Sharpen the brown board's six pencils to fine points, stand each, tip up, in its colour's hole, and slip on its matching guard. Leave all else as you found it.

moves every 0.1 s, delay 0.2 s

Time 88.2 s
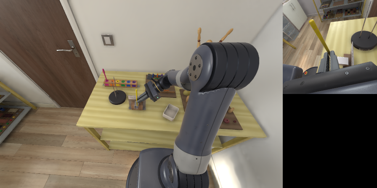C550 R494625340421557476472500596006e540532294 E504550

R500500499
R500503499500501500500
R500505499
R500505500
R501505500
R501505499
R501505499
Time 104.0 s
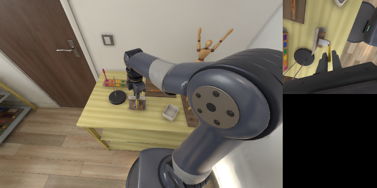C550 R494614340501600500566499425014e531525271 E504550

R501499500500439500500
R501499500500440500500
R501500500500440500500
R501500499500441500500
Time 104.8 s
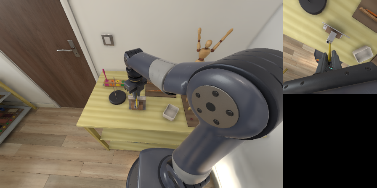C550 R494613340500600500558500581014e531525271 E504550

R501499499500440500500
R501499499500441500500
R501499500500441500500
R501500500500440500500
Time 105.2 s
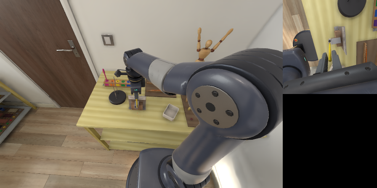C550 R494614340501600500473500596014e531525271 E504550

R501500500500441500500
R501499499500440500500
R501499499500439500500
R501499500500444500486
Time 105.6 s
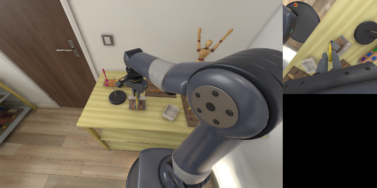C550 R494614340501600500408501538014e531525271 E504550

R501500500500462500500
hold
hold
R500500500500503500500
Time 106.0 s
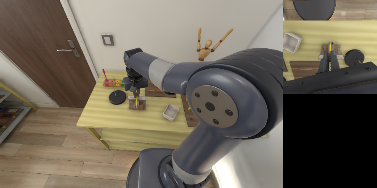C550 R494613340501600500404501473006e531525271 E504550

R500500500500522500500
R500501500500545501500
R501501499501557501500
R501501499500560501500
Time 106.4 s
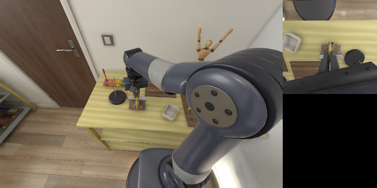C550 R494613340501600500400501507006e531525271 E504550

R500501500500561501500
R500501500500560500500
R500501500500559500500
R501501500500561501500
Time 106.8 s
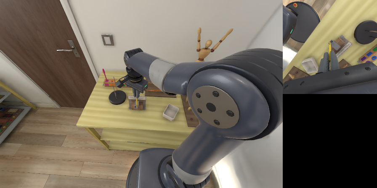C550 R494614340501600500434501575006e531525271 E504550

R501501500500560501500
R501501500500560500500
R501501500500559500500
R501501499500561500500
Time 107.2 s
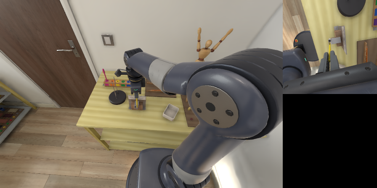C550 R494614340501600500518500598006e531525271 E504550

R501501499500560500500
R501501499500559500500
R501501500500560500500
R501501500500561500500
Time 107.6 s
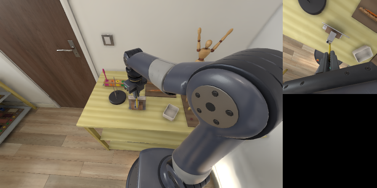C550 R494614340501600500593499537006e531525271 E504550

R501501500500561500500
R501501499500559501500
R501501499500560501500
R500501499500561500500
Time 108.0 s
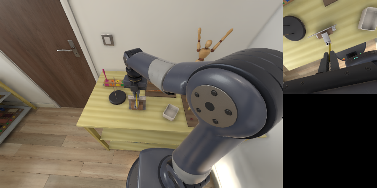C550 R494614340501600500592499461006e531525271 E504550

R500501500500561500500
R501501500500560500500
R501501500500560501500
R501501499500559500500
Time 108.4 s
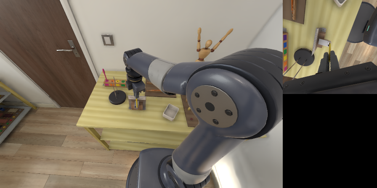C550 R494614340501600500525499403006e531525271 E504550

R501501499500559500500
R501501499500558500500
R501501499500538500500
hold
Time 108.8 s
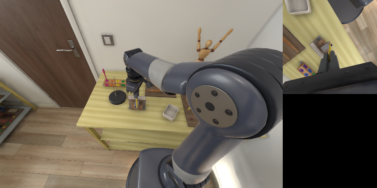C550 R494614340501600500433500426006e531525271 E504550

hold
hold
R501501500500500500510
R501501500500500500508
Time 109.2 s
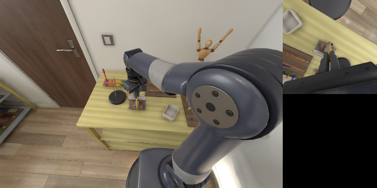C550 R494614340501600500424501435006e531525271 E504550

hold
hold
hold
hold
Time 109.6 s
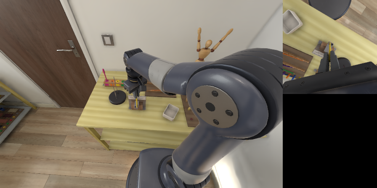C550 R494614340501600500424501435014e531525271 E504550

R501499499500492500500
R501499500500470500500
R500499500500450500500
R500499500500442500500
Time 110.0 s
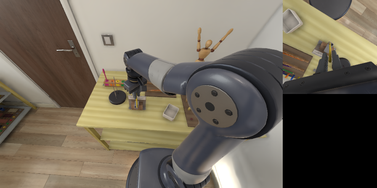C550 R494614340501600500431501427014e531525271 E504550

R501499500500441500500
R501499500500441500500
R501499499500441500500
R501499499500440500500
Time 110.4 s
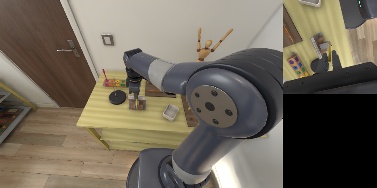C550 R494614341501600500511500401014e531525271 E504550

R501500500500440500500
R501500500500439500500
R501500500500440500500
R501499499500441499500
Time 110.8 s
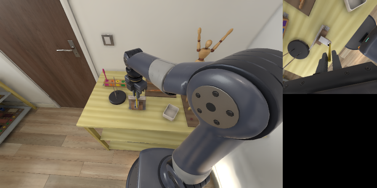C550 R494614341501600500590500457014e531525271 E504550

R501499499500441499500
R500499500500441500500
R501500500500440500500
R501500500500441500500
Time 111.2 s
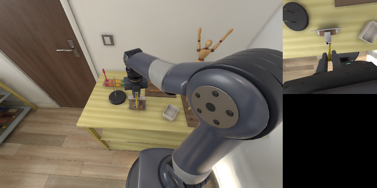C550 R494614340501600500590499544014e531525271 E504550

R501499499500440500500
R501499499500441500500
R501499500500440500500
R501500500500440500500
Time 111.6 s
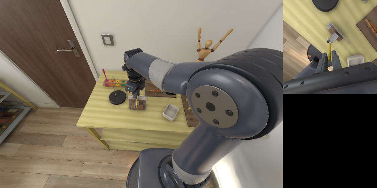C550 R494614340500600500533500595014e531525271 E504550

R500500500500440500500
R500499499500441500500
R501499499501441500500
R501499500501441500500
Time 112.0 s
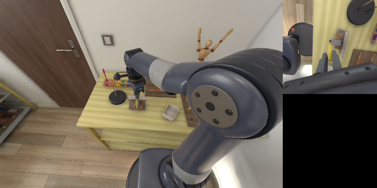C550 R494614341500600499446501584014e531525271 E504550

R501500500500440500500
R501500500500439500500
R501499500500447500486
R501499499500470500500
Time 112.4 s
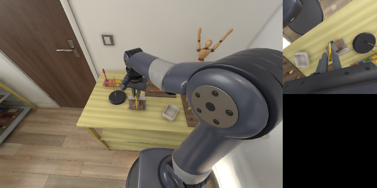C550 R494614341501600499401501511014e531525271 E504550

R501500499500491500500
hold
R500500500500507500500
R500501500500530500500
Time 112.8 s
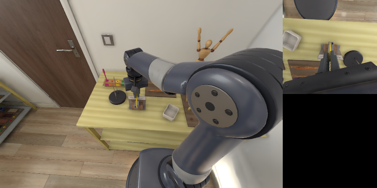C550 R494613340501600500404501473006e531525271 E504550

R501501500500551500500
R501501500501559501500
R501501499501560501500
R500501500500559500500
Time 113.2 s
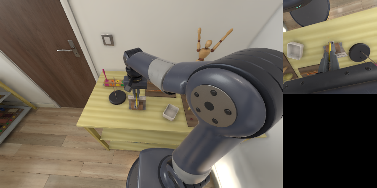C550 R494613341501600500403501525006e531525271 E504550

R500501500500560500500
R500501500500560501500
R501501500500560501500
R501501500500560501500
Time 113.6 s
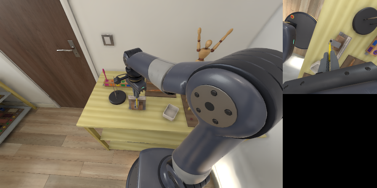C550 R494614340501600500469500595006e531525271 E504550

R501501500500560500500
R500501500500561500500
R501501500500560500500
R501501500501561501500
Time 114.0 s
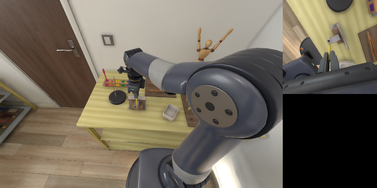C550 R494614341501600500554500584006e531525271 E504550

R501501499501560501500
R501501499500560500500
R500501500500561500500
R501501500500560500500
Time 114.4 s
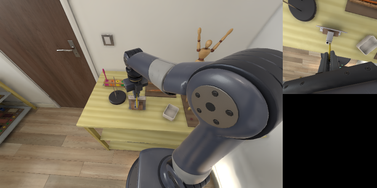C550 R494614341501600500598499520006e531525271 E504550

R501501500500560501500
R501502499500560501500
R500501499500561501500
R500502500500560501500
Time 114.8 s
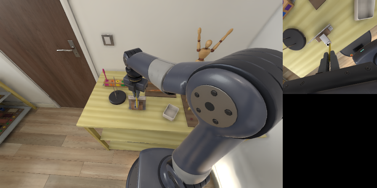C550 R494614341501600500569499427006e531525271 E504550

R501501500500560501500
R501501500500561500500
R501502500500561500500
R501502500500561500500
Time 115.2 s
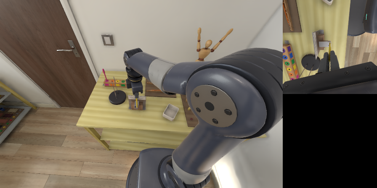C550 R494614341501600500498500400006e531525271 E504550

R501502499500554500500
R500501499500531500500
hold
hold
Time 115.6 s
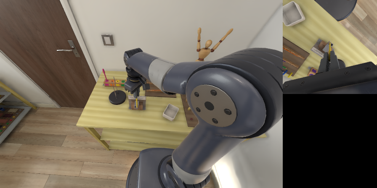C550 R494614341501600500427500432006e531525271 E504550

R501501500
R501501500500500501510
R501501500500500501508
R501501500500500500500
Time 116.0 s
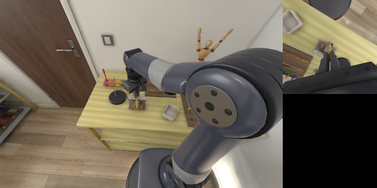C550 R494614341501600500424500435006e531525271 E504550

hold
R501499499500489500500
R501498499500465500500
R501498500500448500500
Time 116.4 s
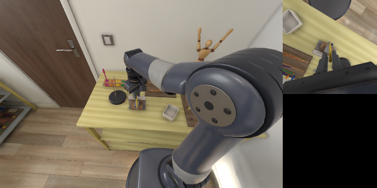C550 R494614341501600500426500433014e531525271 E504550

R501499500500441500500
R501500500500440500500
R501500500500440500500
R501499500500440500500
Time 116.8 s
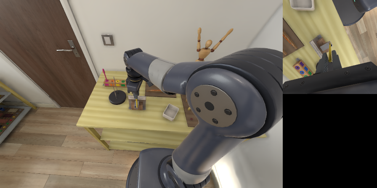C550 R494614341501600500492500400014e531525271 E504550

R501499500500441500500
R501499499500440500500
R501500499500440500500
R501500500500441500500
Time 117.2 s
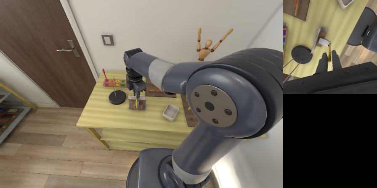C550 R494614341501600500574499433014e531525271 E504550

R501499500500439500500
R501499500500439500500
R500499499500440500500
R500500499500440500500
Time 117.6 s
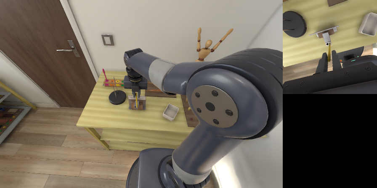C550 R494614341501600500599499516014e531525271 E504550

R501500500500441500500
R501500500500440500500
R501499500500441499500
R501499499500440499500
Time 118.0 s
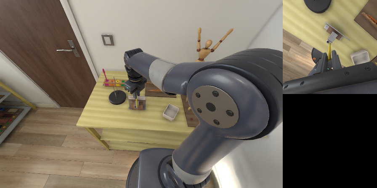C550 R494614341500600500549500587014e531525271 E504550

R501499499500440500500
R501500500500440500500
R501500500500440500500
R500499500500441500500
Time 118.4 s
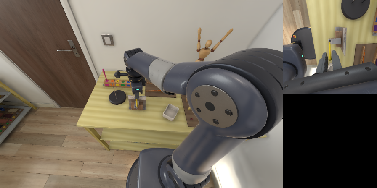C550 R494614341501600500462500592014e531525271 E504550

R501499499500440500500
R501499499500440500500
R501499500500440500500
R501500500500451500486
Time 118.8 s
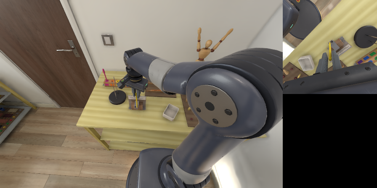C550 R494614340501600500404501528014e531525271 E504550

R501500500500476500500
hold
hold
R501500499500512501500
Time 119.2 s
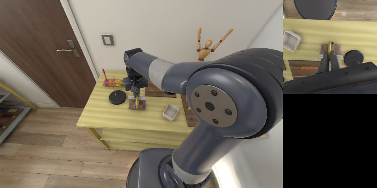C550 R494613341501600500404501473007e531525271 E504550

R501501499500535500500
R500501500500552500500
R500501500500559500500
R501501500500561500500
